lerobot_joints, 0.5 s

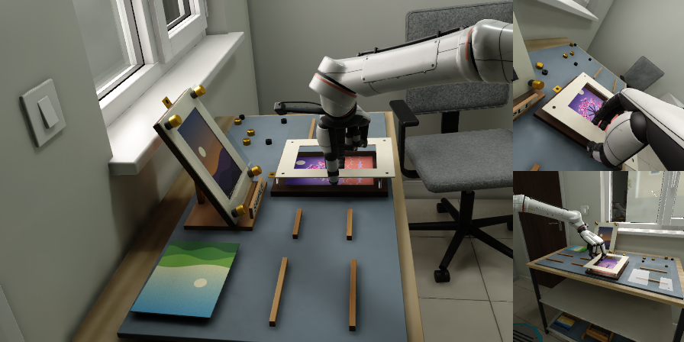R joints 43 29 79 -54 63 55, 517 -550 74, 0 -1 -100, -10 -99 1, 34, tips 21 38 176, 34 94 178, 9 94 178, -15 61 79, -31 59 72. Torso joints 327. Base. Camera 552 486 632, 12 -88 -47, -99 -8 -10
{"j1.pos": 42.5, "j2.pos": 29.3, "j3.pos": 79.1, "j4.pos": -54.4, "j5.pos": 62.6, "j6.pos": 54.5, "grip.pos": 25, "thumb_x.pos": 21.2, "thumb_y.pos": 38.3, "thumb_z.pos": 176.2, "index_x.pos": 33.7, "index_y.pos": 93.7, "index_z.pos": 178.1, "middle_x.pos": 8.7, "middle_y.pos": 93.9, "middle_z.pos": 178.0, "ring_x.pos": -14.5, "ring_y.pos": 61.3, "ring_z.pos": 79.3, "little_x.pos": -31.3, "little_y.pos": 59.1, "little_z.pos": 72.4, "t1.pos": 327.0, "forward.pos": 0.0, "left.pos": 0.0, "turn_left.pos": 0.0}

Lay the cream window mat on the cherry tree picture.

{"j1.pos": 41.5, "j2.pos": 31.3, "j3.pos": 77.9, "j4.pos": -55.8, "j5.pos": 61.9, "j6.pos": 57.2, "grip.pos": 14, "thumb_x.pos": 22.3, "thumb_y.pos": 52.5, "thumb_z.pos": 172.7, "index_x.pos": 32.7, "index_y.pos": 85.4, "index_z.pos": 176.1, "middle_x.pos": 8.4, "middle_y.pos": 86.0, "middle_z.pos": 175.1, "ring_x.pos": -14.4, "ring_y.pos": 61.0, "ring_z.pos": 79.1, "little_x.pos": -30.3, "little_y.pos": 59.1, "little_z.pos": 72.8, "t1.pos": 327.1, "forward.pos": -0.2, "left.pos": 0.0, "turn_left.pos": 0.0}
